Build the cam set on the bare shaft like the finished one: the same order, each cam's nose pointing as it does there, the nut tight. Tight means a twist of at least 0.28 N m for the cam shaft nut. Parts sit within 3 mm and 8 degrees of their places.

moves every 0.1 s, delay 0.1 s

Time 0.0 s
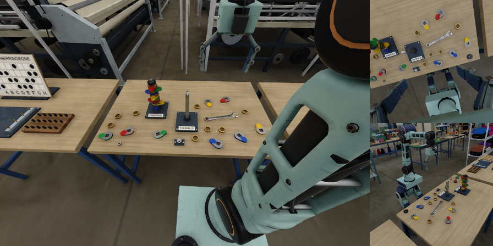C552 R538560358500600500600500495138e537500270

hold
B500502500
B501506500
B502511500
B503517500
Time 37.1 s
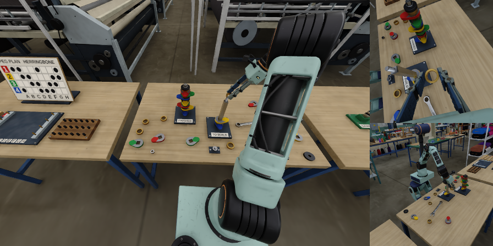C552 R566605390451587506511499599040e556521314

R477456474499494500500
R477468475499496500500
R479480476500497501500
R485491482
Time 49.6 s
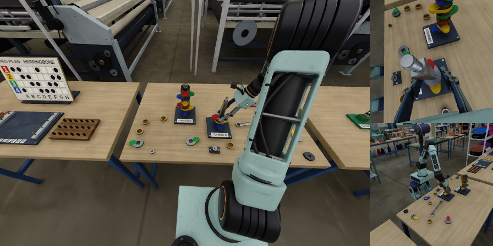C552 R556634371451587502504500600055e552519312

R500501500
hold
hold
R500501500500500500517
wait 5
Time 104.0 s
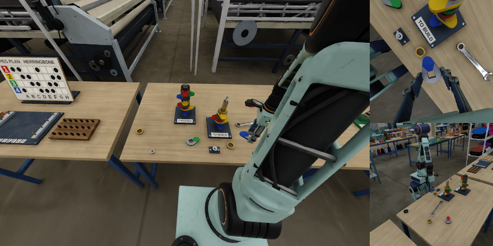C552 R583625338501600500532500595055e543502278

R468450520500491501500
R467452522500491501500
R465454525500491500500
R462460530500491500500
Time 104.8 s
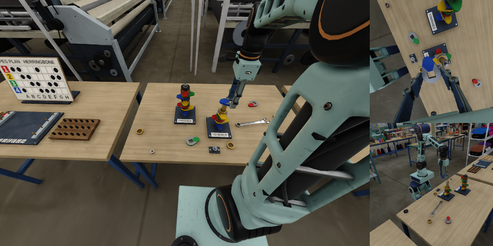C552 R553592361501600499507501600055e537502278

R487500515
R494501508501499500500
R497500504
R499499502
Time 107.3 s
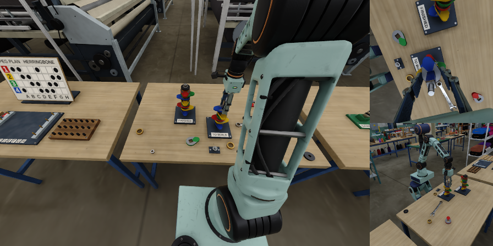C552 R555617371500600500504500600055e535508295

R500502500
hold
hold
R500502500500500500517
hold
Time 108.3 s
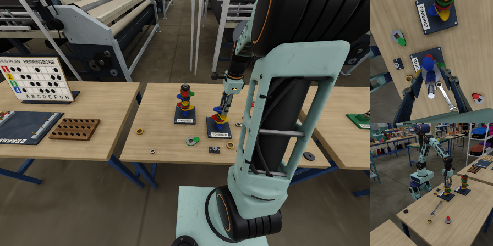C552 R555618371500600500504500600057e535508295

hold
R497497500
R490493501
R478491500500503500500
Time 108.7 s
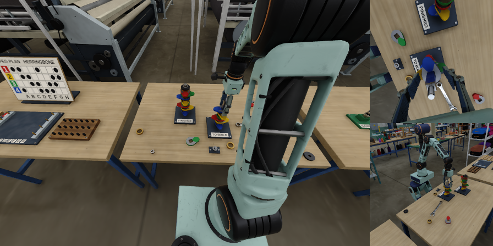C552 R554618371500600500504500600072e535508295

R464492499500506500500
R451496498500510500500
R443502497500514500500
R439507495500516500500e479501497
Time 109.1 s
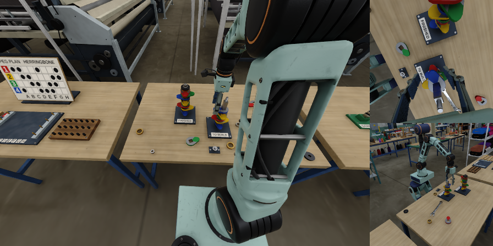C552 R540615371500600500513500599072e531506292

R439510494500518500500e477503499
R441512494500519500497e478504502
R443514494500521501500e478505503
R443515493500521501497
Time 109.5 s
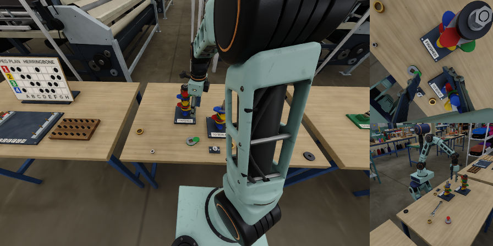C552 R511620368501600500542500591069e519508292

R443515492500520501500
R441516492500517501500
R442517492500511500500
R441518493500507500500
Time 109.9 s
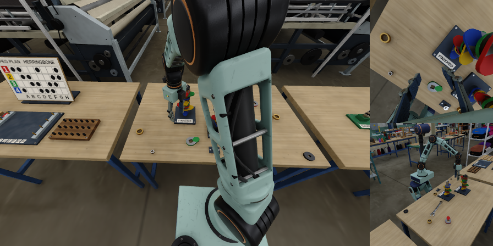C552 R485627364501600500565500576067e508513293

R440519493500505501500
R440520494500504501500e466520505
R441520495500503501500
R442521495501503501500
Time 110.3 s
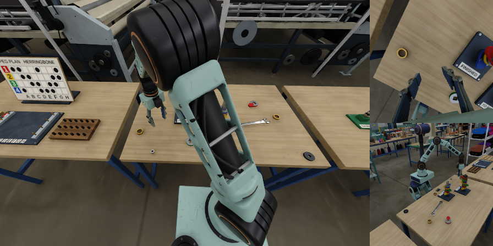C552 R459636361501600499570500571067e493522296

R448519496501503501500
R457515496500502501500
R469511497
R481507499501501501500
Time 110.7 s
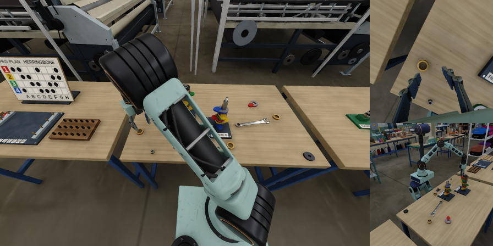C552 R438643359501600499573500568067e483531298

R490503500
R495501500
hold
hold
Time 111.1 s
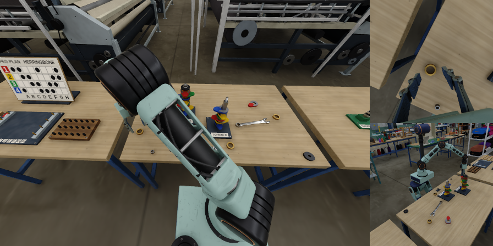C552 R434645359500600500573500568067e481533298

hold
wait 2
R500509499
R500517499
R499521499
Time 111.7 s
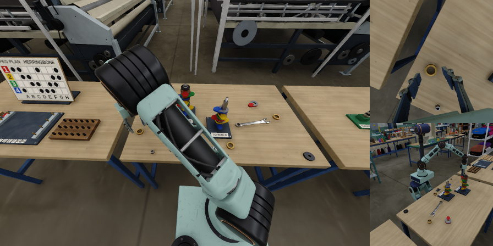C552 R434647359500600500573500568067e480534298

R499519499
R500514499
R500508500500500500470
hold
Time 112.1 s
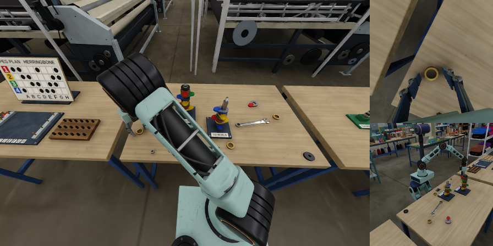C552 R434654358500600500573500568067e479537300

R500501500
hold
hold
hold
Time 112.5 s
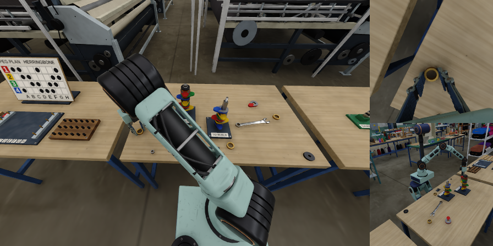C552 R433655358500600500573500568040e479537300

R501499500
R502494500499501500500
R506487501500502500500
R517481504500505500500
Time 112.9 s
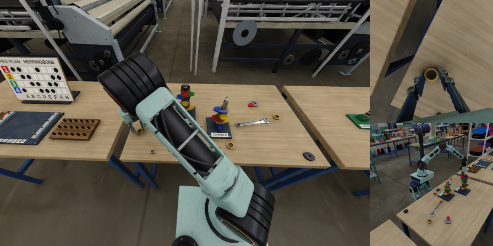C552 R435652358500600500574500567040e480535299

R529476505500509500500e514481493
R540473508500513500500
R548471509500515499500
R551472510499515499500
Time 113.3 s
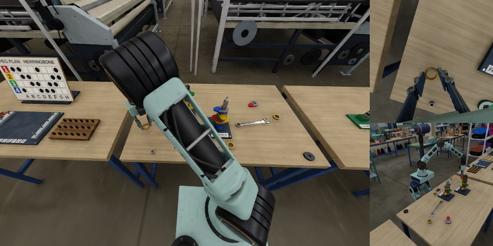C552 R451641362500600500585500553040e489525296

R552473510499516499500
R551473509500516500500
R553471510500517499500
R552471509500516499500
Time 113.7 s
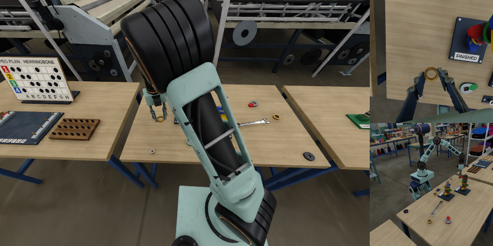C552 R474628366499600500595500530040e501516294

R550472509500516499500
R551472510500516499500e518489493
R551471510499516499500e516491495
R550471509499516500500e517492496
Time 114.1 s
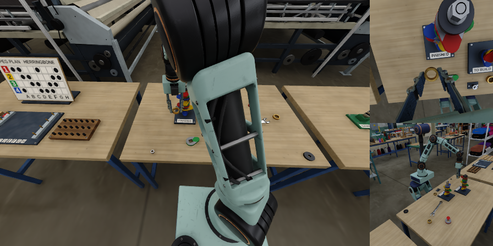C552 R496616370500600500600500506040e510511291

R550470509500516500500
R550470509500516499500
R551470509500516499500
R551472508500516499500
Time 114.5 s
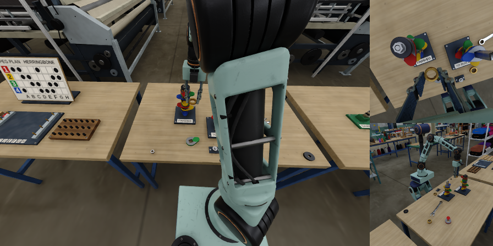C552 R515605374500600500599500485040e516508290

R553473507500516499500
R554477506500516500500
R553483506500516500500
R546490504500514499500
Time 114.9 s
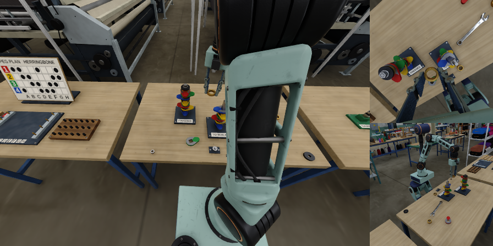C552 R539594377499600500592501461040e522507291

R537495503500511499500
R526498502500507499500
R517499501500504500500
R509500500500502500500
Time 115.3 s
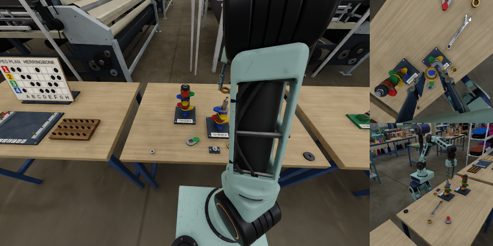C552 R554592378500600500585500448040e526509296

R505500500
R502500501500501499500e496502502
hold
R499500500500500500500
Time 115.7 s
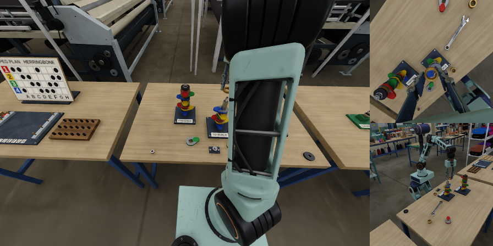C552 R555592378500600500584500446040e525509296

hold
hold
hold
R500500492
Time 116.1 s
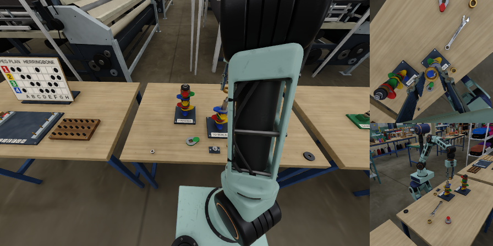C552 R555592378500600500585500447040e525509296

R500502484
R500507482
R500513486
R500517492
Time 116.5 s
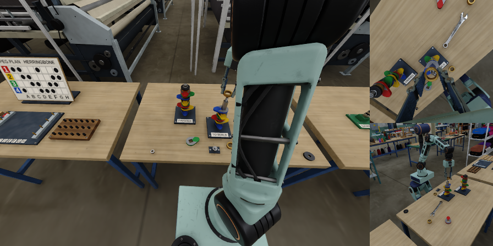C552 R555594372500600500585500447040e526507291

R500518497
R500517499
R500515500
R500516500
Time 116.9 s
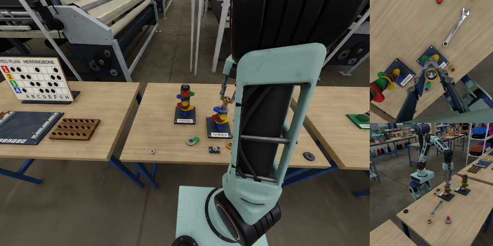C552 R555602371500600500585500447040e526507292

R500520500
R500524500
R500525500
R500520500
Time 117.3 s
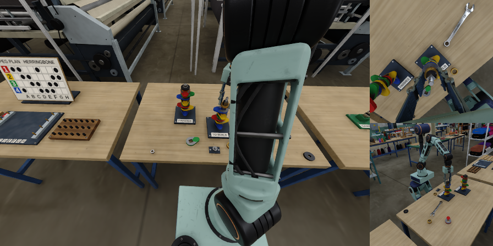C552 R555612371500600500585500447040e525509295

R500513500
R500506500
R500502500
hold
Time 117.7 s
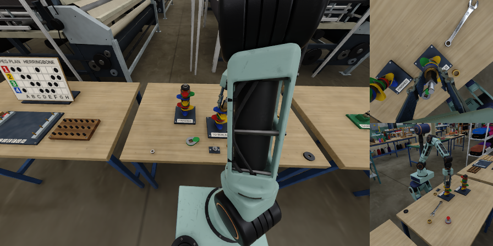C552 R555616371500600500585500447040e525509297

hold
R500502500500500500518
hold
hold
hold
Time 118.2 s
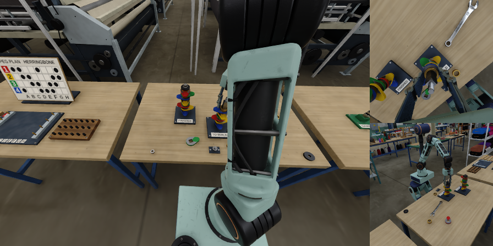C552 R555616371500600500585500447052e525509297

R498499497499501500500
R494495492499503500500
R487493486500507500500
R478493479500511500500
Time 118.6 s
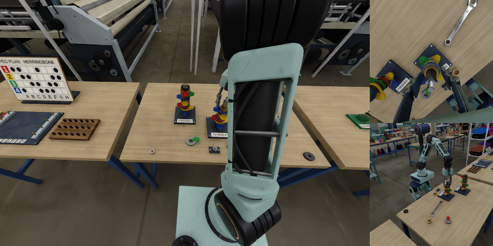C552 R554615369500600500583500445058e525509295

R469500475500513499503e495490471
R461510473500514499500e494492474
R458520473499515500520e493495480
R460527476500516500500
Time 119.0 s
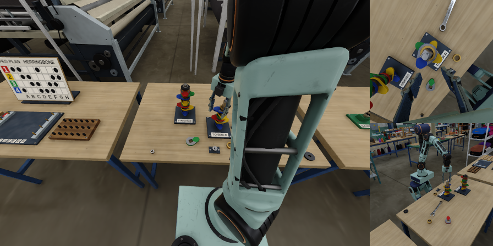C552 R539617358500600500570500428063e523504282

R461534478500517500513
R461539478500518501500
R465538481499517501500
R469535484499515500500
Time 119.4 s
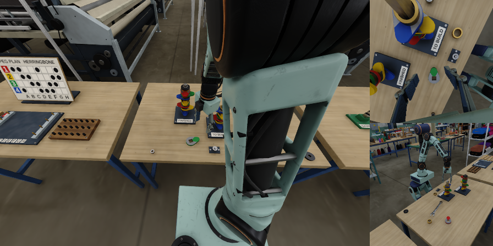C552 R524630349500600500552500415080e518505281

R475528487500511500500
R482520491501508501500
R490513494500505501500
R494507497
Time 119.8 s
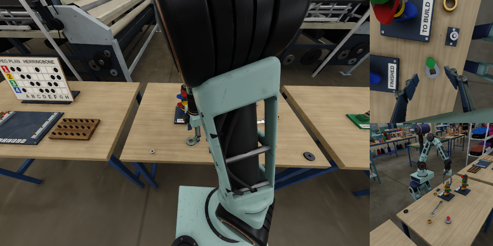C552 R513643343500600500535500406080e508509284

R496503498500501500500
R499501499
hold
hold
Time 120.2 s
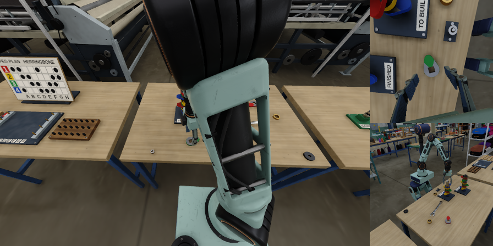C552 R511644342501600500533500406080e508509284

hold
hold
R500508500
R500517500
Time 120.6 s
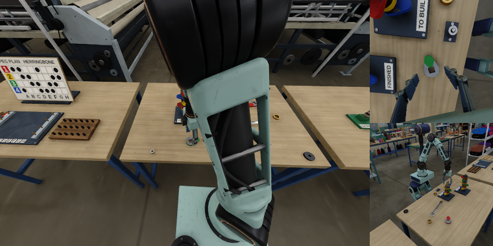C552 R511646342500600500533500406080e507509285

R500521500
R500519500
R500514499
R500508500500499501470
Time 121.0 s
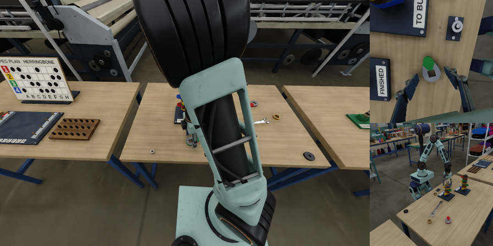C552 R511653342501600500533500406080e505512290

R500503500
hold
R500500500
hold
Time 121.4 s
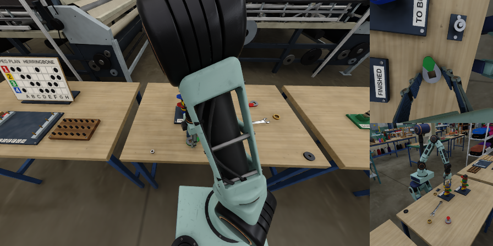C552 R511654342500600500534500406056e505513291

hold
R501500500
R501494500
R503485501500501500500
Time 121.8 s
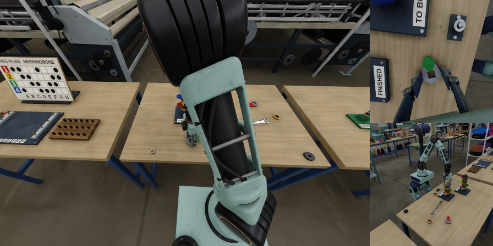C552 R512654342500600500534500406055e505513291

R509473503
R517463504500502500500e515485478
R524454504500505499500
R528450504500507499500
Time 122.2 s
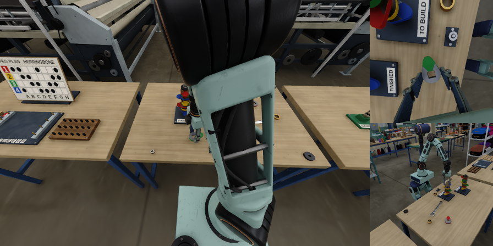C552 R518639344500600500530500405055e512507281

R531448504500508499500
R531448505500509500500
R531449506499509500500
R533450508499510499500
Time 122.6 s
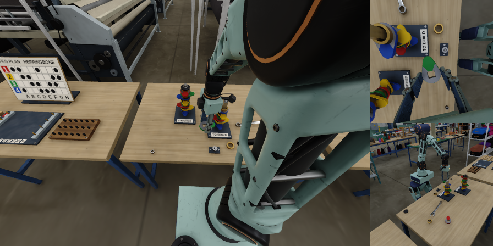C552 R532616346499600500518500402055e529501270

R534452511500510499500
R536454515500510499500
R538463521500509500500
R538471526500508500500
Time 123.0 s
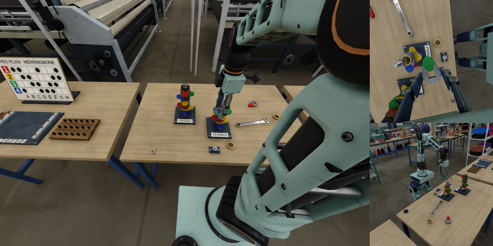C552 R547597352499600500503500400055e533500270

R533482527500506499500
R528490525500504499500
R519497519
R512499512
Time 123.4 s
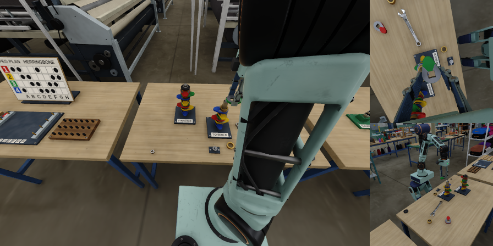C552 R559592362499600499497499400055e524504284

R507499506
R504500503
hold
hold
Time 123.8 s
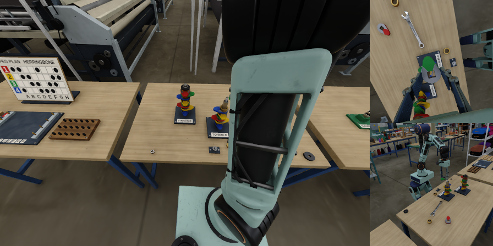C552 R561592364500600500497500400055e524505286

R500499500
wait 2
R495500506
R489500512
R486504515500499499500
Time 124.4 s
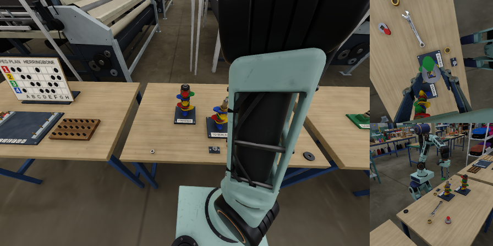C552 R559592367500600500497500400055e522506288

R486509515500498500500
R491514510
R497518504
R500517500
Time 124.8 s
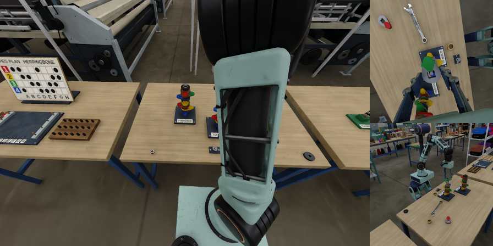C552 R555598371500600500499500400055e520509293

R500514499e495503504
R500513499
R500515500
R500519500
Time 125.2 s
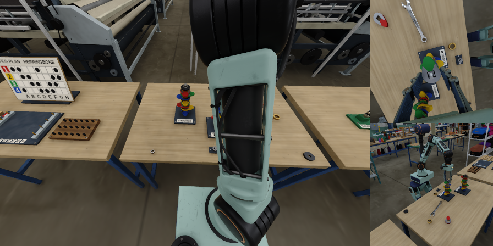C552 R555604371500600500498500400055e518510295

R500522500
R500517500
R500510500
R500505500
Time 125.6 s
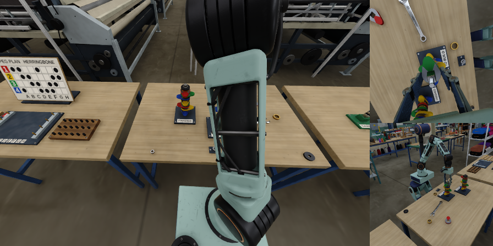C552 R555612371500600500498500400055e517512297

R500502500
R500501500
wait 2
R500501500500500500517
hold
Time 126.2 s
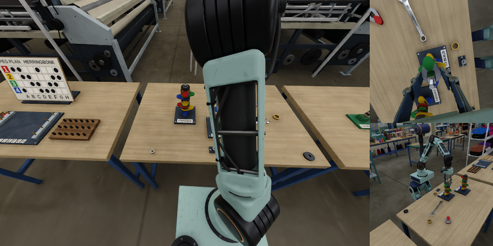C552 R555613371500600500498500400055e517512298

hold
hold
hold
hold
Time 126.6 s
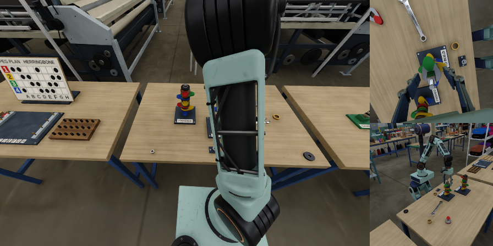C552 R555613371500600500498500400072e517512298

R505501500
R513502500500499499500
R526504500500499497500
R539507499500498496500
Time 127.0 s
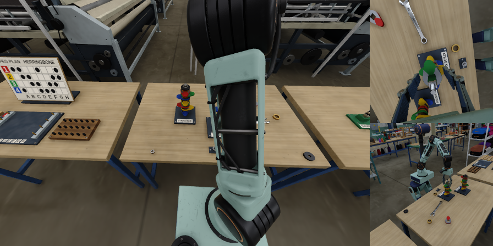C552 R561614371502600500499500400072e518513300

R551511499500498495500
R558514500500497494500
R561518503501496491497
R560521508501495488500e508519527
